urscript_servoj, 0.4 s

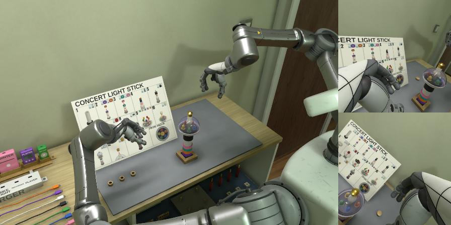R joints 99 60 -69 106 -102 80 -116, 596 -101 318, 0 0 -100, 100 10 0, 57, tips 13 14 134, 26 87 136, 7 87 135, -11 44 71. L joints 41 61 -27 86 -69 63 -172, 622 215 215, -29 -65 -71, -91 41 0, 29, tips 15 -28 134, 26 -73 135, 6 -73 135, -11 -44 71. Torso joints 648. Base. Camera -137 686 986, 64 -50 -59, -60 -80 3
servoj([1.7230, 1.0546, -1.2128, 1.8446, -1.7839, 1.3956, -2.0315]) # right
rq_move(115) # right
set_thumb([0.013, 0.014, 0.134]) # right
set_index([0.026, 0.087, 0.136]) # right
set_middle([0.007, 0.087, 0.135]) # right
set_ring([-0.011, 0.044, 0.071]) # right
servoj([0.7235, 1.0590, -0.4760, 1.5032, -1.2039, 1.1038, -3.0028]) # left
rq_move(183) # left
set_thumb([0.015, -0.028, 0.134]) # left
set_index([0.026, -0.073, 0.135]) # left
set_middle([0.006, -0.073, 0.135]) # left
set_ring([-0.011, -0.044, 0.071]) # left
set_torso([0.648])
set_base([0.000, 0.000, 0.0000])

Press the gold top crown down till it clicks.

servoj([1.7133, 1.1214, -1.1976, 1.8722, -1.7528, 1.3965, -2.0714]) # right
set_thumb([0.012, 0.014, 0.134]) # right
set_index([0.026, 0.088, 0.136]) # right
set_ring([-0.011, 0.043, 0.071]) # right
servoj([0.7241, 1.0585, -0.4767, 1.5019, -1.2043, 1.1045, -3.0032]) # left
set_base([0.000, 0.000, -0.0004])
